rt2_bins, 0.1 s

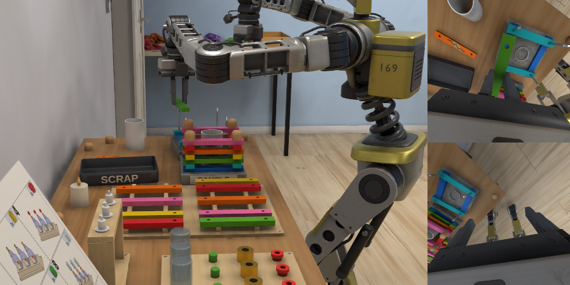R 402 -30 243, 0 0 -100, 0 -100 0, 110. L 480 248 163, 0 0 -100, -69 -72 0, 21. Base. Camera -416 1614 509, 48 -83 -28, -87 -50 1

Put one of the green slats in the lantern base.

0 128 128 128 128 128 128 0 131 119 122 128 127 124 255 128 128 128
